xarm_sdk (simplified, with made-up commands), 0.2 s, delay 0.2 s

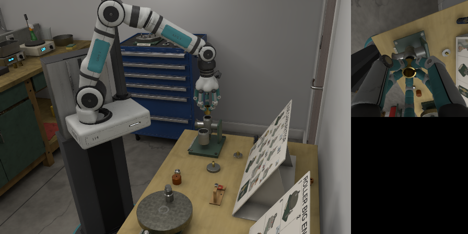R 290 441 186, 0 -1 -100, 81 -59 0, 24, tips 0 -21 146, 19 -6 145, 12 16 145, -12 16 146, -20 -7 146. Base. Camera 1330 -375 831, -75 47 -46, 55 83 -7
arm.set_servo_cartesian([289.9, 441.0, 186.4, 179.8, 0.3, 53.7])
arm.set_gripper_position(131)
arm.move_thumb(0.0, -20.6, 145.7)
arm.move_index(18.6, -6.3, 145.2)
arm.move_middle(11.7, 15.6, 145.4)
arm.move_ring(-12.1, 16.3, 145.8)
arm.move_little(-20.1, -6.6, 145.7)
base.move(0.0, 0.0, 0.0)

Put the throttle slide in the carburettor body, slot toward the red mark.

arm.set_servo_cartesian([291.5, 440.6, 181.6, 179.9, 0.3, 52.8])
arm.set_gripper_position(50)
arm.move_thumb(0.0, -13.8, 142.6)
arm.move_index(9.8, -3.2, 141.0)
arm.move_middle(5.8, 9.1, 140.9)
arm.move_ring(-6.1, 7.8, 140.9)
arm.move_little(-10.3, -3.6, 140.8)
